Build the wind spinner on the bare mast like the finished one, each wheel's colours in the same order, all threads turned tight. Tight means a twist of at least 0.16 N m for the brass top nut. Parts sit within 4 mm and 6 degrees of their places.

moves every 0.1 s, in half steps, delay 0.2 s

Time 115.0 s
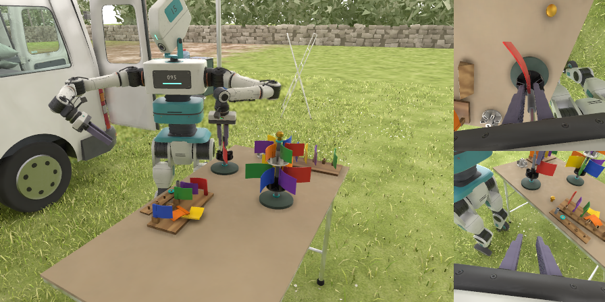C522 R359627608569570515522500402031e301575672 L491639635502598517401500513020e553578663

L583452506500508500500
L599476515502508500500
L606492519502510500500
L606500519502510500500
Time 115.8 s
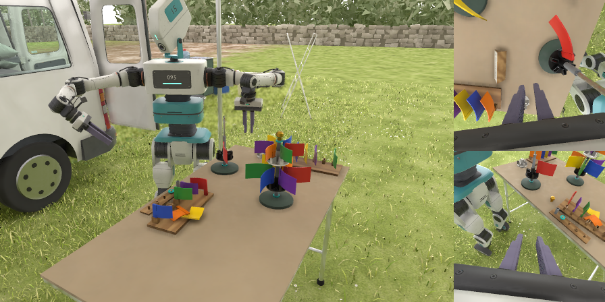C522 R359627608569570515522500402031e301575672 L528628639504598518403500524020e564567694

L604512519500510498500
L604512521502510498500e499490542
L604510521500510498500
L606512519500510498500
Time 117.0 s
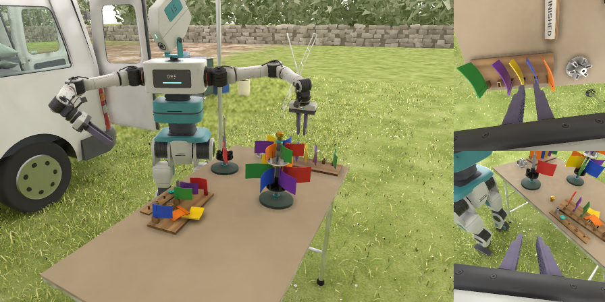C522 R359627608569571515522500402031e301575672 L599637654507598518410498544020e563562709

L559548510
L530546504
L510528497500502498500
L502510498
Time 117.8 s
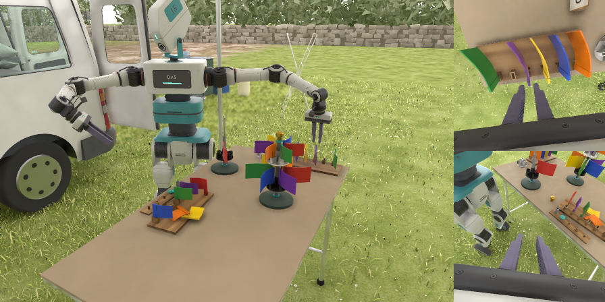C522 R359627608569570515522500402031e301575672 L616649657509598518413499549020e564565702

L498544498
L500538498
L500522498
L500506500
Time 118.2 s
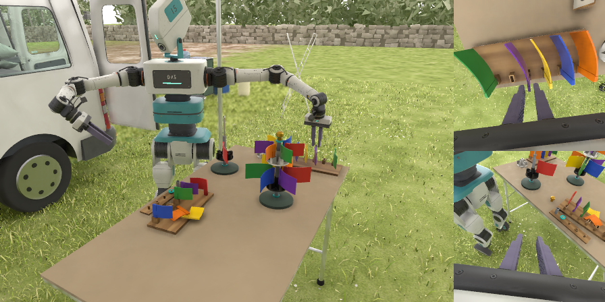C522 R359627608569570515522500402031e301575672 L615656657509598518413499549020e564566699

hold
hold
L500500500500500498480
hold
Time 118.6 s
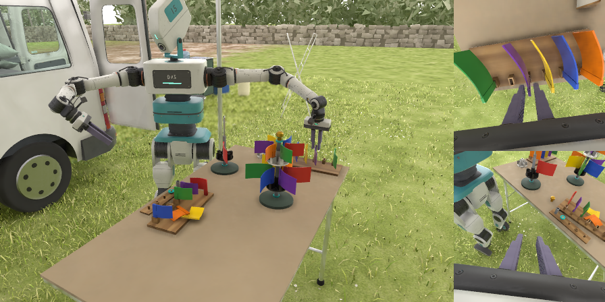C522 R359627608569570515522500402031e301575672 L615658657509598518413499549020e564566699

hold
hold
hold
hold
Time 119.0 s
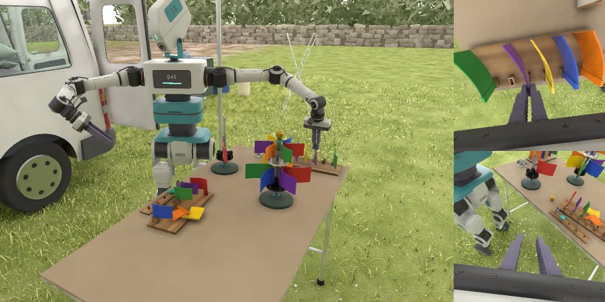C522 R359627608569570515522500402031e301575672 L615658657510598518413500549005e564566699

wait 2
L500476500
L500446500
L500420500500500502500
L498404500500498506500
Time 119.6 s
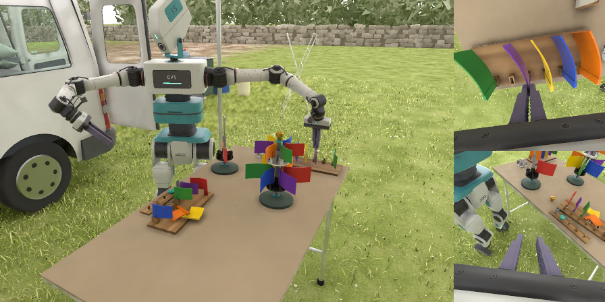C522 R359627608569571515522500402031e301575672 L615652657510598518413500549005e564565701

L498396500499498508500e501500508
L498394498497498508500
L498394498497496510500
L496402498499496512500
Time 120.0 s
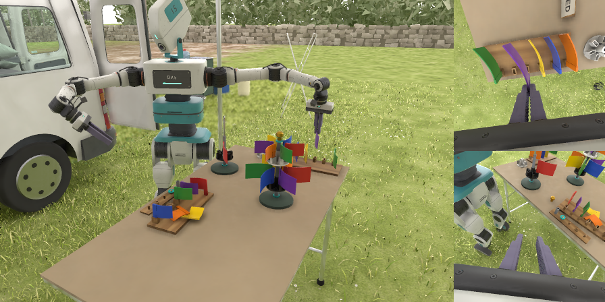C522 R359627608569571515522500402031e301575672 L615630656505599516412497548005e564564703

L496436498499498510500
L496470500
L498484500500500502500
L498486498
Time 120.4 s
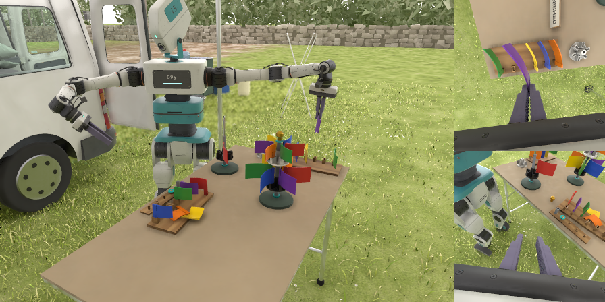C522 R359627608569571515522500402031e301575672 L614615656498599514412491546005e564564699

L500484498500500502500
L500484500500498504500
L500486502
Re498500500 L500486502500500502500e500490496
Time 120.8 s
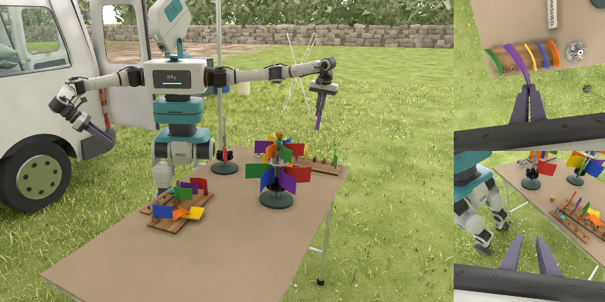C522 R359627608569570515522500402031e301575672 L614611656496599514412490546005e564565695

Re498500500 L498484500e498482498
L498484498498498502500e498480494
L500484500e498482496
L500482502498500502500e500480494
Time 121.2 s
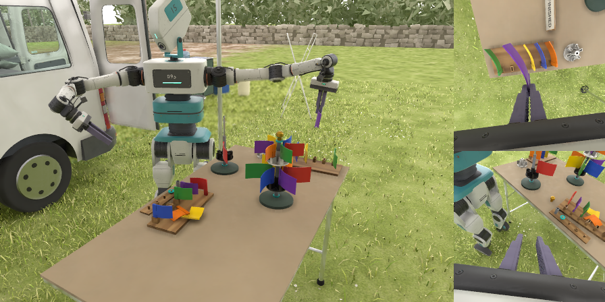C522 R359627609569571515522500402031e301575672 L614608656494599514412488545005e563562694

L498480498498500504500e495480490
L496472498498500504500
L492464499498500506500
L490460499498498506500
